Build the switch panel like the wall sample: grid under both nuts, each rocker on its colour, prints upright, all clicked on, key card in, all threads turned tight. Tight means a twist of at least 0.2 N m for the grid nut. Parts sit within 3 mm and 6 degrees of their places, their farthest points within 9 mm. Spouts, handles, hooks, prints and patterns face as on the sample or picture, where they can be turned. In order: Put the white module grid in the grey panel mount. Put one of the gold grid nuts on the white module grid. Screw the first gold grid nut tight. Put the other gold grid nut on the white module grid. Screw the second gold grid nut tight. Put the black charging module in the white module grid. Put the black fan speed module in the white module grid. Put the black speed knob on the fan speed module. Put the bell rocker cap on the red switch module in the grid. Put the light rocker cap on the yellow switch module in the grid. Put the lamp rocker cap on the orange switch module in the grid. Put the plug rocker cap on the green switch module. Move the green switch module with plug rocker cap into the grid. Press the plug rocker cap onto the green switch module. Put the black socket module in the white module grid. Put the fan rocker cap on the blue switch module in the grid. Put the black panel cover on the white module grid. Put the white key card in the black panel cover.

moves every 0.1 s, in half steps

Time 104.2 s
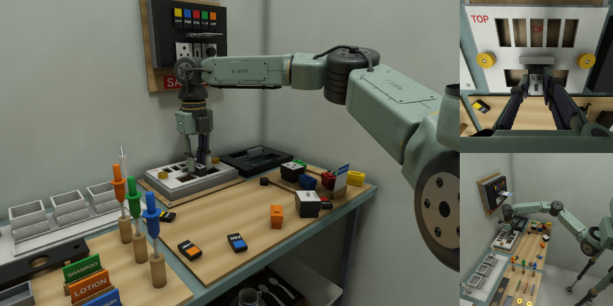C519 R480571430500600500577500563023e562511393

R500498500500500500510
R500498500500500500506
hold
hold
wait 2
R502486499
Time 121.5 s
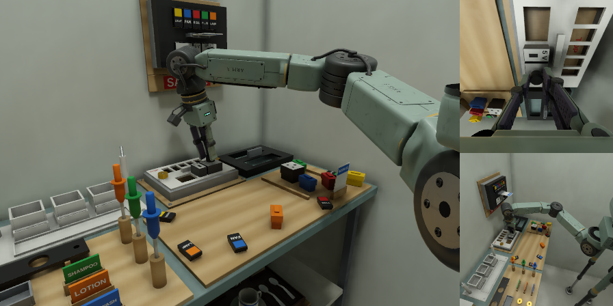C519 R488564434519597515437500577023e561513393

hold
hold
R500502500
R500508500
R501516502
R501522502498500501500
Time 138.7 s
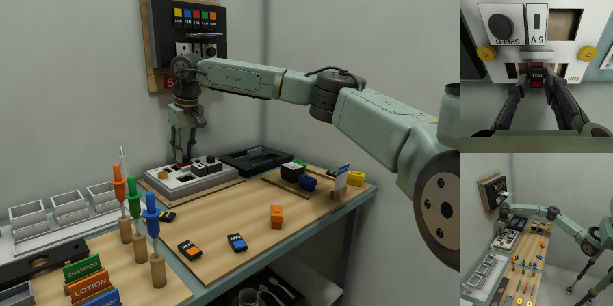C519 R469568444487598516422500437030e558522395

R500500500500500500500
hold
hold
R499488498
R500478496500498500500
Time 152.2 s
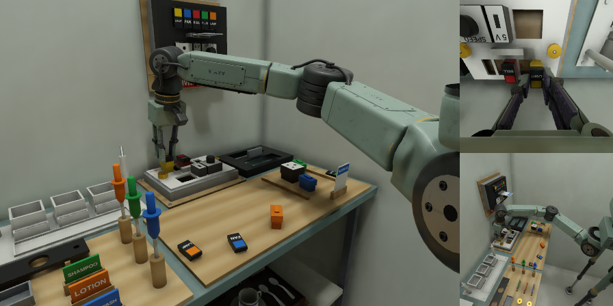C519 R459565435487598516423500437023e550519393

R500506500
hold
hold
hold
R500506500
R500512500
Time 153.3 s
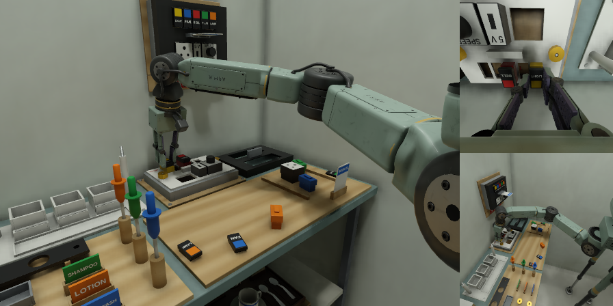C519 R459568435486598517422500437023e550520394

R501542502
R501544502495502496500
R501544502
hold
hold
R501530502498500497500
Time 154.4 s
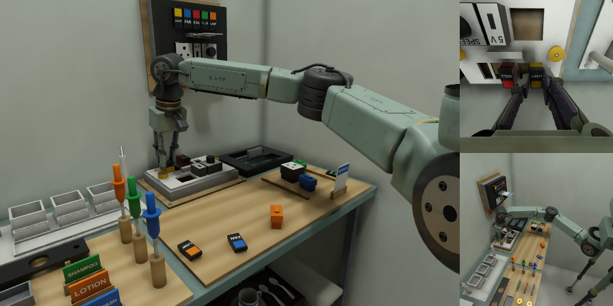C519 R459568435487598516422500437023e551520394

R500498500500500500506
hold
hold
hold
hold
R501486495
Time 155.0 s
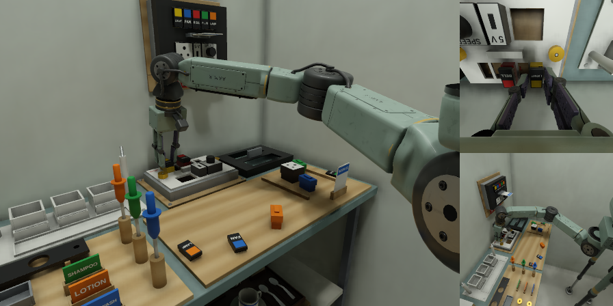C519 R459568435486598516422500437029e551520394

R505476488499500498500
R512478465495500496500
R521490437491498493507
R529498411487498489500
R534500396486498488500
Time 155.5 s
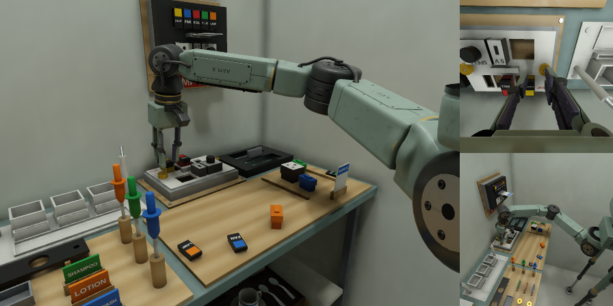C519 R463564422491599510423500436035e555517394

R535500386483498487500e523502503
R537500385482498485500
R538500383482498485500
R538500383482496485500
R537500385482496485500e509478495
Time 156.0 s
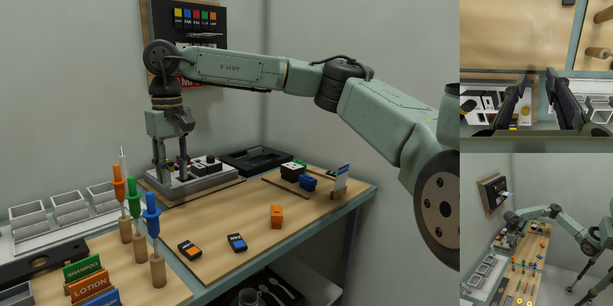C519 R472564392503600496424500434036e560517394

R537502385482498485500e508470493
R537506385482498485500e502484496
R536514388483498487500e498502501
R531534403484498489500e493518504
R527550419487498489500
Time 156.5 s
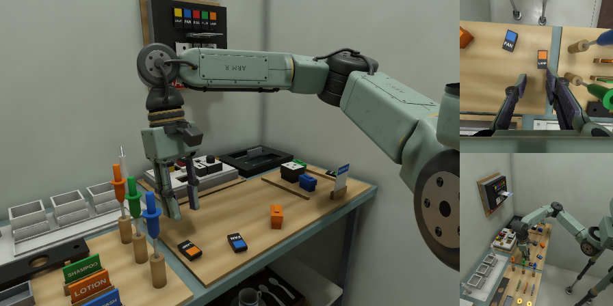C519 R482568363515597483426499433036e561514394

R516546451491500493500
R506532475495500496500
R502514492
hold
hold
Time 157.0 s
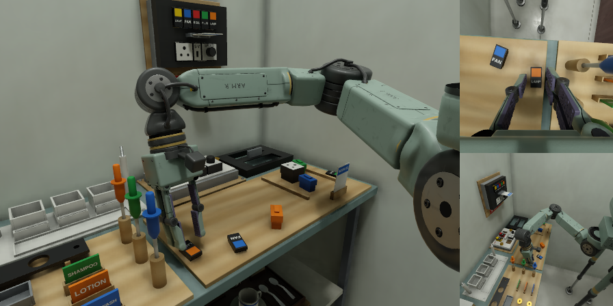C519 R484575356518596479426500433036e560518394

hold
hold
R500510500
R500520500500502500500
R501524502
R499522503
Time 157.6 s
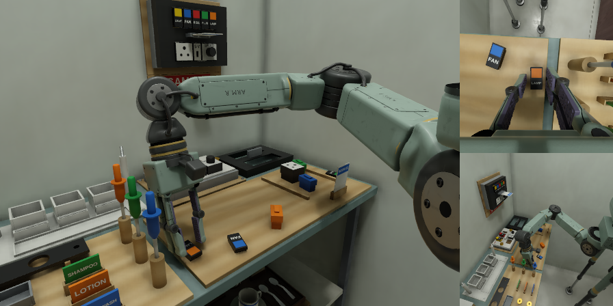C519 R484579356518596479426500433036e560520395

R500514500
hold
hold
R500500500500500500479
hold
hold
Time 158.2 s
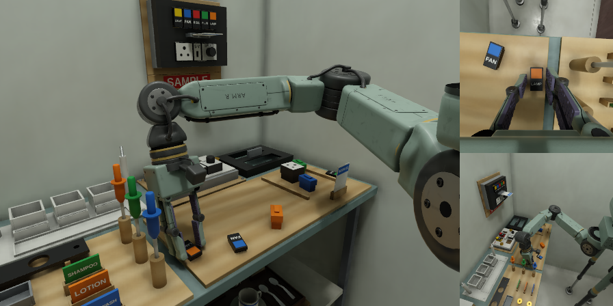C519 R484580356518596479426500433032e560520395

hold
hold
hold
hold
hold
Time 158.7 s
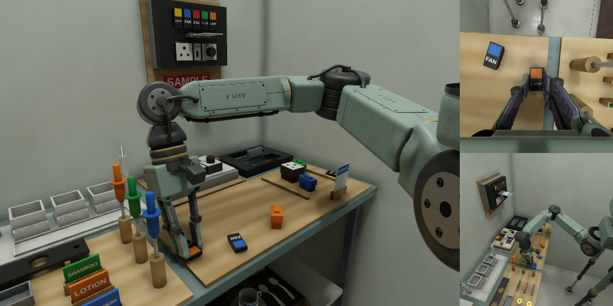C519 R484580356518596479426500433023e560520395

hold
hold
R500488500
R504472502500502500500
R519450512500510500500
R538436524500520500500
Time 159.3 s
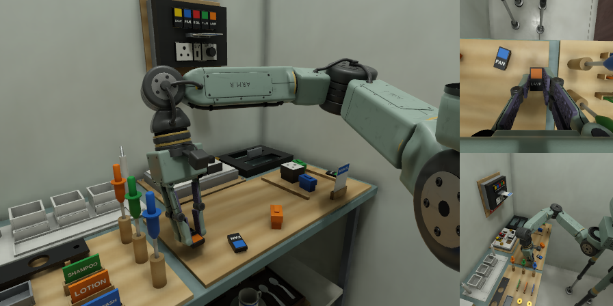C519 R487572358517596478422500437023e562518394

R564448541500534500500
R584474553499546498500e621482485
R595490560499554498500
R601496561499554498500
R601500561500554500500
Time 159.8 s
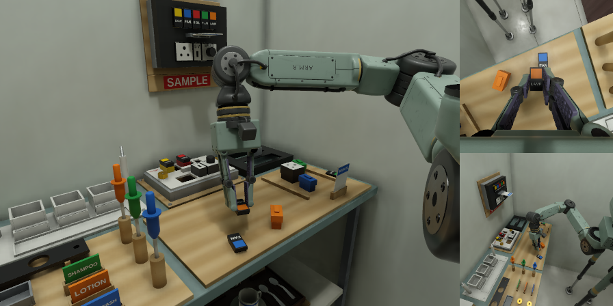C519 R511566372506596473403499477023e594514389

R597502559500552500500
R580500550499544498500e596500450
R562500538499532498500e565496460
R538506524501520497500
R515510510500508500500
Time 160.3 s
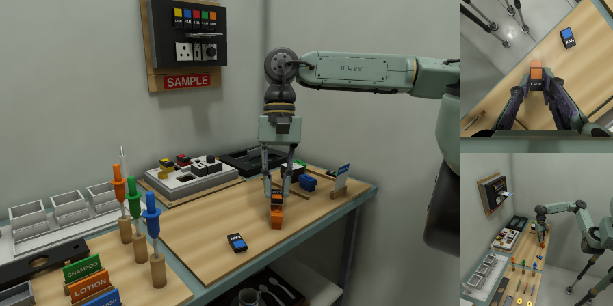C519 R528567382497596472400499509023e617515378

R504506502500502500500
hold
R500500500
hold
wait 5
R498500489
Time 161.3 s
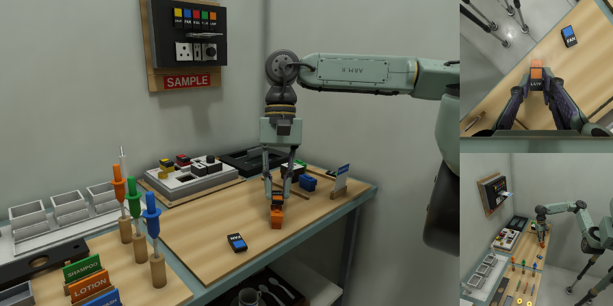C519 R528568382496596472400499509023e617516377

R498500480501502497500
R496502481
R496506486500502500500
R499510494
R501512497
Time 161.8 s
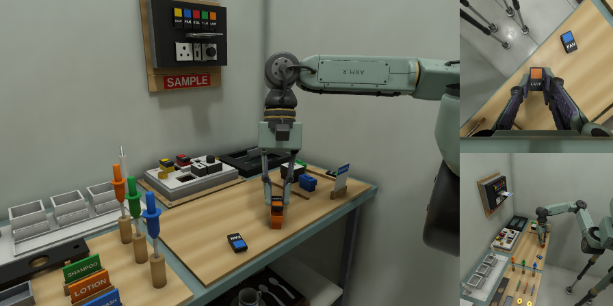C519 R527569379497596472401500510023e617515377

R500510500
R500508500
R500506500
R500506500
hold
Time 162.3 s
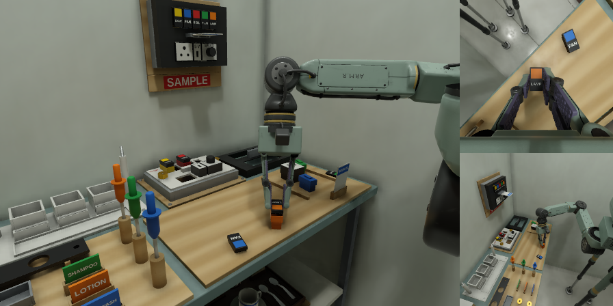C519 R527571379497596472401500510023e617516377

hold
R500510500
R501518497
R501524497499500498500
R501526497
R501526497
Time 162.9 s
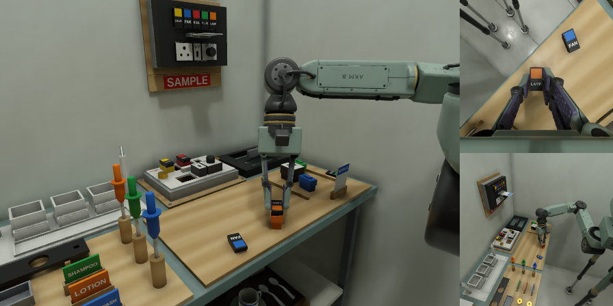C519 R527571379497596472401500510023e617517378

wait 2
R502514499
R500500500500500500500
R500488500
R498470504500504500500
R489444520498518501500
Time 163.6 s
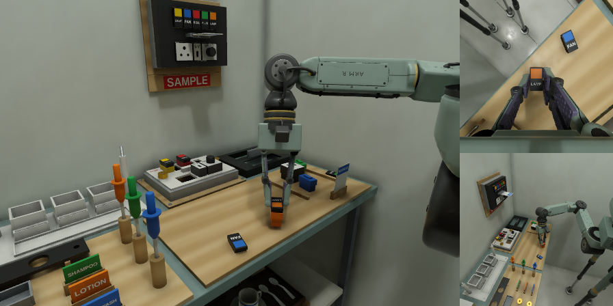C519 R527569379497596472401500512023e617516377

R476424542498536501500
R460420565496560500500e478450499
R449430583495578503500e473446497
R442456594496588505500e474472506
R439482598497592506500e475502517
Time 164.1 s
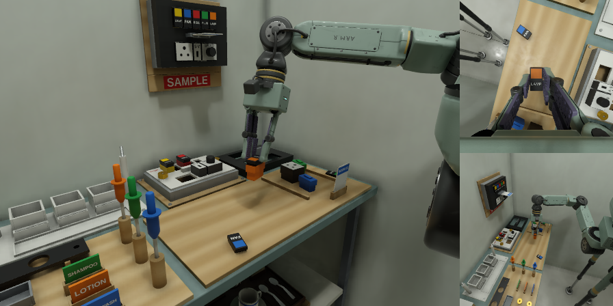C519 R516551397480595475423500563023e611505378

R438498599497594506500
R440502595498590508500
R440502595500590507500e470500515
R438502597502592508500e463502520
R435504599502594508500e453502523
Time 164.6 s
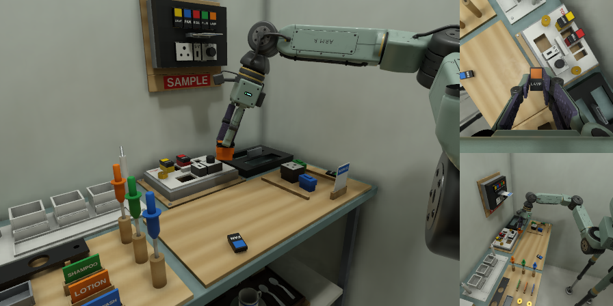C519 R500550423463593499497500600023e602504382

R435502594504592507500e442502525
R434504592504592507500e429500525
R437508590506588506500e423508527
R451524571508568505500e433514523
R464540549506548503500
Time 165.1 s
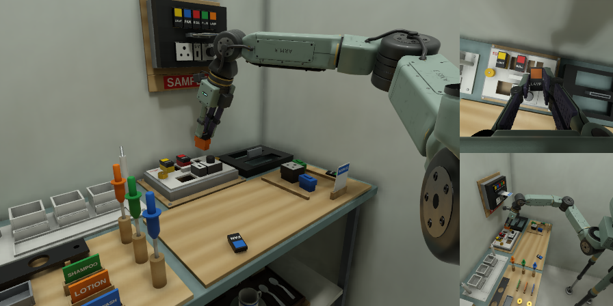C519 R484552447469591529568500573023e583506389

R481540527504528502500
R493530511
R498524504495502496500
R496522505490500492500
R494520506489500490500
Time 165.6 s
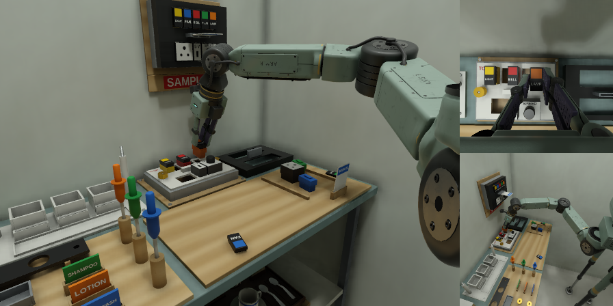C519 R481560451475592531577499564023e577508391

R496518505489500490500
R498510501
hold
R500500500
hold
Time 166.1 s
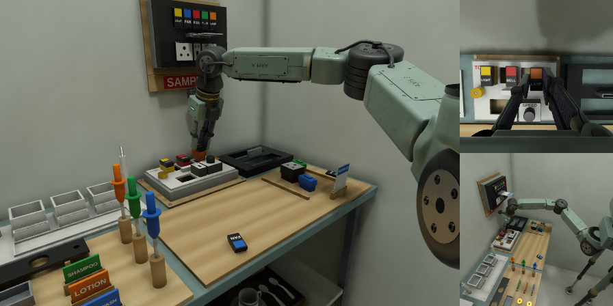C519 R480563452479594527577499564023e572509392

hold
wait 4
R500504500496500498500
R499506503494502497500
R498508504494502497500
R497510502495502496500
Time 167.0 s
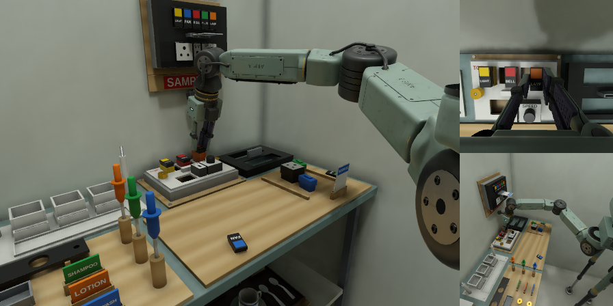C519 R480564452481596523578500563023e570510393

R498508501496500498500
R498506501
R498504501499500498500
hold
R500500500
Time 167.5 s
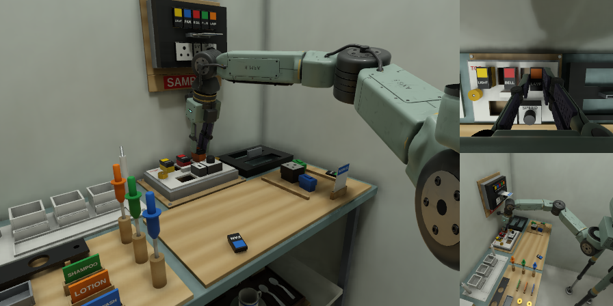C519 R479565452483596522578500563023e567511393

hold
hold
R500506500
R500512500
R500516500
R500516500
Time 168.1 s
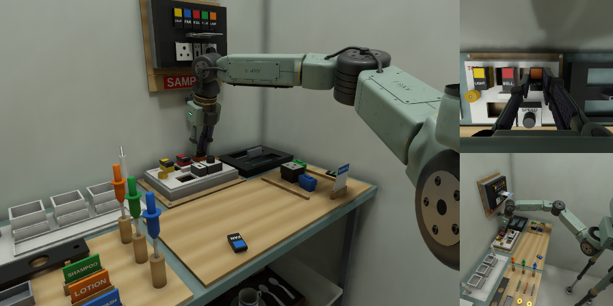C519 R479568452483596521578500563023e568512393

R501522502497500499500
R501528502
R501536502496500498500
R501542502
R501544502
